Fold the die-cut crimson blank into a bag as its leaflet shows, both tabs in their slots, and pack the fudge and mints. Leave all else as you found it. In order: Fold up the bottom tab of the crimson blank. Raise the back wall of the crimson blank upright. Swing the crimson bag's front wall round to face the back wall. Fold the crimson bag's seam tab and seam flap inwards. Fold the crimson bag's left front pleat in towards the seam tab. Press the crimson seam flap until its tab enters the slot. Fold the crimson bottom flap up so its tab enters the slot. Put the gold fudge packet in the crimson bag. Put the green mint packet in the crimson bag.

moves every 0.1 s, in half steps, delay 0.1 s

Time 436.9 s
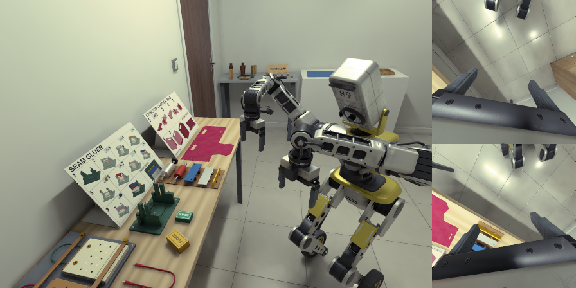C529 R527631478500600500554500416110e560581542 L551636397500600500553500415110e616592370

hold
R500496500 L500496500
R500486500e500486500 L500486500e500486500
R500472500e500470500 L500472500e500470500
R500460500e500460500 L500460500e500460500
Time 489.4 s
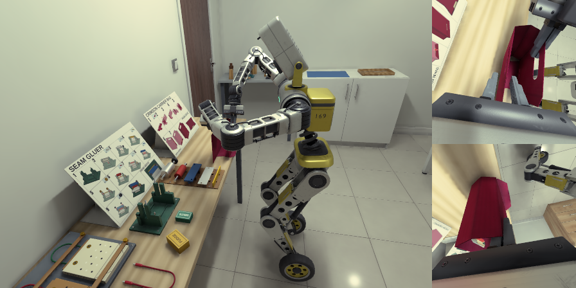C529 R511645555486586452596501473002e556560631 L488640540516581557596500473027e503600441

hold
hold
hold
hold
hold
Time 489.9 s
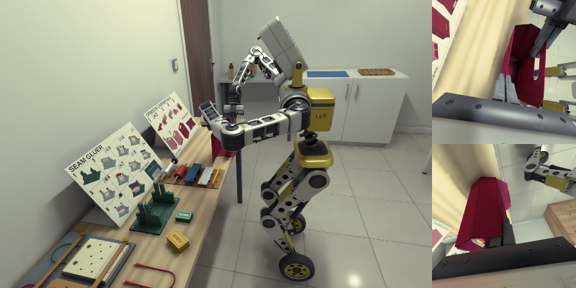C529 R511645555486586452596501473002e556560631 L488640540515581557596501473001e504600441

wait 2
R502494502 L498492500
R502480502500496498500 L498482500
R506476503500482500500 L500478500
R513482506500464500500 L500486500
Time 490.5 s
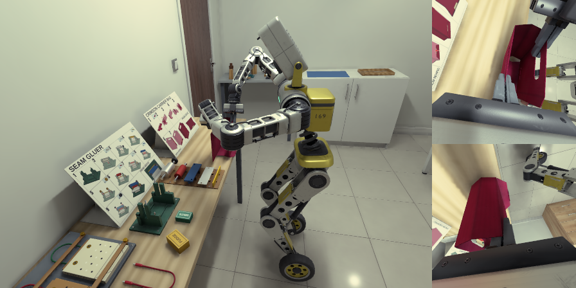C529 R513642555491587451598500482002e557561633 L488637540516581557596500473001e503599442

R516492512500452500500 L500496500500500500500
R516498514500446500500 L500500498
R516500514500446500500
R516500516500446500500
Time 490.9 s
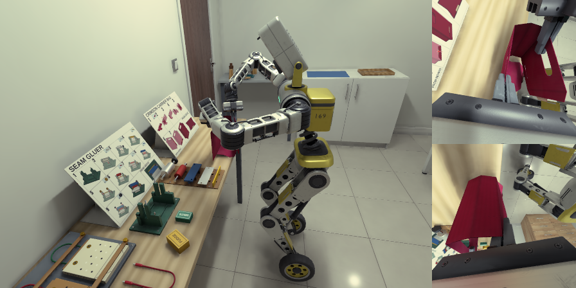C529 R516641558508587451599500517002e556569636 L488636540515581557596500473001e504599441

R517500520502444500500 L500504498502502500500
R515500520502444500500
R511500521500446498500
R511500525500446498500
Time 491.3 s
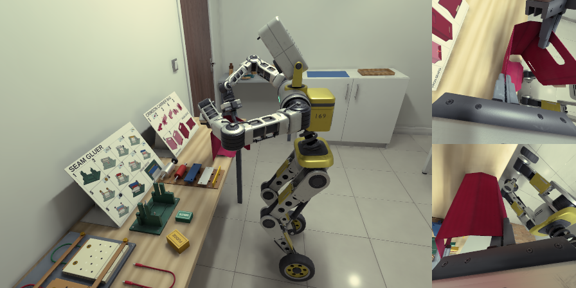C529 R519641563530587460581499559002e552573635 L487636540516580558596500474001e504599441

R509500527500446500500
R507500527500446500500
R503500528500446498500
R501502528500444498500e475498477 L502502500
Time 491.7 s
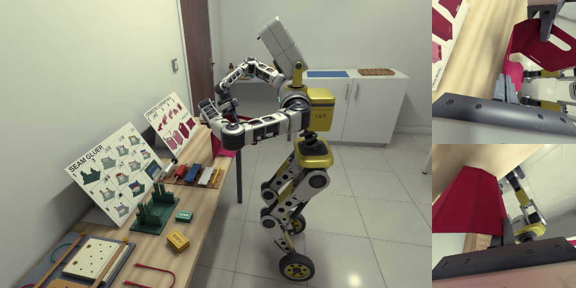C529 R521641568542586473555500583002e547575632 L487636540516580558596500474001e504599441

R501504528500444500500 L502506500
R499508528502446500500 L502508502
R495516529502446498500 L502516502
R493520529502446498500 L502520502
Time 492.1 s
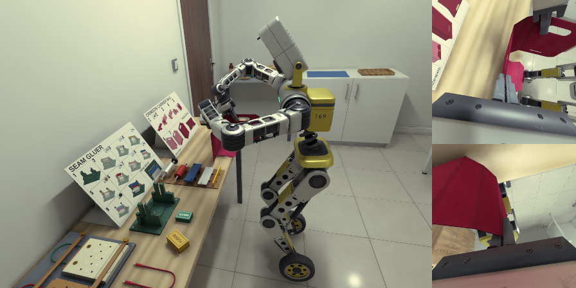C529 R520643575551586494512500599002e542576628 L487639540516580558597500474001e504600440

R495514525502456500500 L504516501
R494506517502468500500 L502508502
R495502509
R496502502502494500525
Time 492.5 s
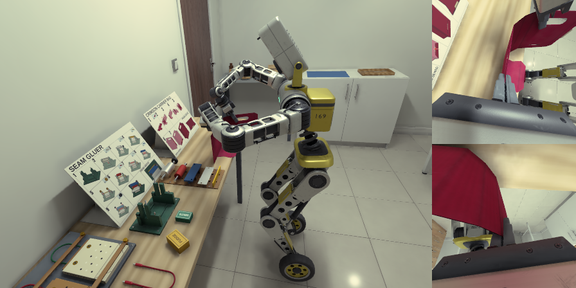C529 R520644579551586504493500600002e540577626 L487640540516580558597500474001e504601440

hold
hold
L500502500
hold
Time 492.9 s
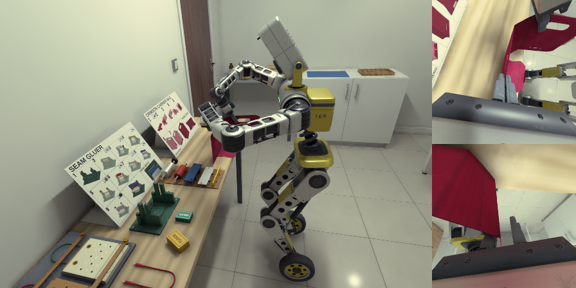C529 R519644579551586505492499600027e540577626 L488640540516580558596500473001e504601441

R494498499497498508500
R486494498493494521500
R478490499488488534500
R471488497487482542500
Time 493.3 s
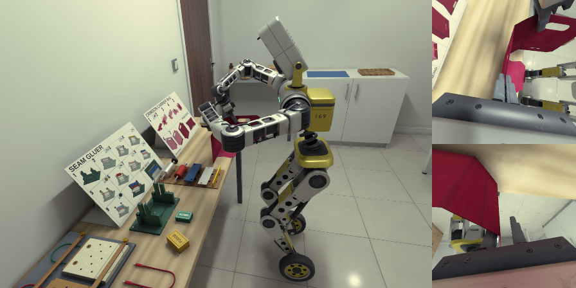C529 R516643578534594502485504599027e543575629 L488640540516580558596500473001e504601441

R467488496487480544500
R467488496487480546500
R468488498489480546500e540490529
R469488498491482545500
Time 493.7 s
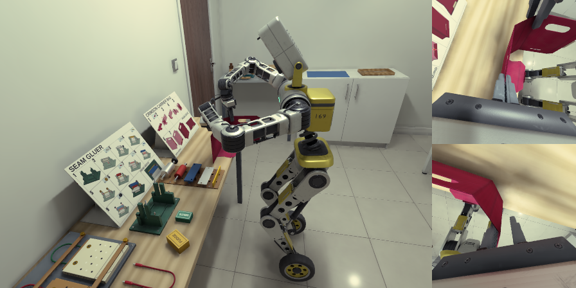C529 R510641578505600497470504595027e551573635 L488640540516580558596500473001e504601441

R473492497494486537500
R482494498497490527500
R490496497498494514500
hold
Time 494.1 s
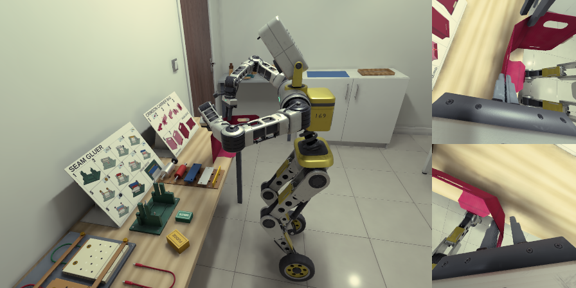C529 R506639577484599493462500592027e556574639 L488640540516580558596500473001e504601441

hold
hold
hold
R507502493500482500494
R514502486500466500500
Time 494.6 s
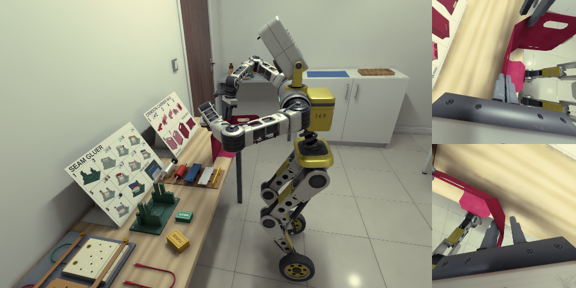C529 R507639576485598492454500589021e556574639 L488640540516580558596500473001e504601441

R511500489500474500500
R501498496500490500480
hold
hold
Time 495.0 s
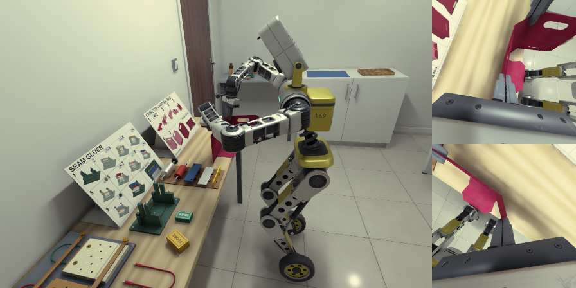C529 R507639575485598491447500585000e556575639 L488640540516580558596500473001e504601441

R500500500
R500500500500498500500
R500498500500486500500 L500500500
R502496498500470500500 L500496500
R503494488500454500500 L500494500
